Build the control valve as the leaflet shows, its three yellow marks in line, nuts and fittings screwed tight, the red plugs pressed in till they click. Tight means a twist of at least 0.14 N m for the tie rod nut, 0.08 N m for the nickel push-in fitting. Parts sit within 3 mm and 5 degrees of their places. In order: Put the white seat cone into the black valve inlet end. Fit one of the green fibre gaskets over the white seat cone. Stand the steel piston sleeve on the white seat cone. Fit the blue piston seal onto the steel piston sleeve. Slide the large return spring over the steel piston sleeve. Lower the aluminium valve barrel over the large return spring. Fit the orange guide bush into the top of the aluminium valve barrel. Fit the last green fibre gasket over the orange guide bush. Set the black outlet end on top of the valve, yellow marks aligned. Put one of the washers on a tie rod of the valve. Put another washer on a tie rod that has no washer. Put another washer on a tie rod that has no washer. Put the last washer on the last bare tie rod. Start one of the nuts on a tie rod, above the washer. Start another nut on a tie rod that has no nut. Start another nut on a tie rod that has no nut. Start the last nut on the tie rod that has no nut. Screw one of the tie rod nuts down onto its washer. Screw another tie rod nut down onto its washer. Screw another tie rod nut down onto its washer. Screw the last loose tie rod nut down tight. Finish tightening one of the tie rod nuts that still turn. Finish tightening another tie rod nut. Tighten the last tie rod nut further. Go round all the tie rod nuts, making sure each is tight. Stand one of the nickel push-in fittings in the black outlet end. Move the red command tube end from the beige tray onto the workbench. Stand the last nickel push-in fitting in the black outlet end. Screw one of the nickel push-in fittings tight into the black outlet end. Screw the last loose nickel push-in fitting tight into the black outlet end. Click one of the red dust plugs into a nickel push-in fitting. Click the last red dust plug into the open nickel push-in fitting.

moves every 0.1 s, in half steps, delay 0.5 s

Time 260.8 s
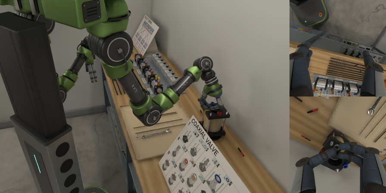C533 R583683493500600501423499564003t500489629i512511631m488507629e503663461 L415686588500600500454500589126t500575645i512426647m488426647e383671507

hold
hold
hold
hold
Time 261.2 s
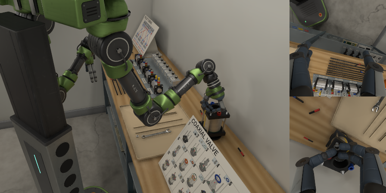C533 R584685492500600501425500566003t500489629i512511631m488507629e503662460 L415686588500600500454500589126t500575645i512426647m488426647e383671507

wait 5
R497500497
R497502497
R497504497499500502500
R499506497
R499508497
R498510499
R498512499
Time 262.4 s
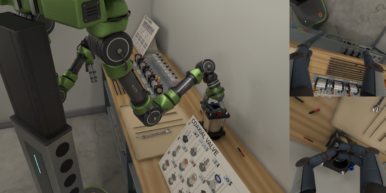C533 R584686492500600501425500566003t500489629i512511631m488507629e503662460 L415686588500600500454500589126t500575645i512426647m488426647e383671507

R498512499
hold
hold
hold
